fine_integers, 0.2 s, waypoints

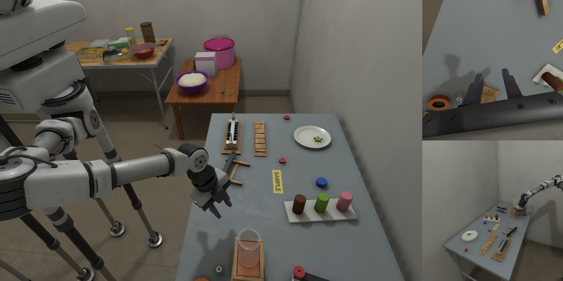R 690 -16 86, 28 7 -96, 45 87 19, 37. Base. Camera 859 -423 736, -31 69 -65, 94 34 -9
69005,-1581,8588,7031,27860,1945,3711,0,0,0

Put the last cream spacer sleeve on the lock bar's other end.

70106,-6571,8493,4498,28193,1303,3711,-17,-23,-1
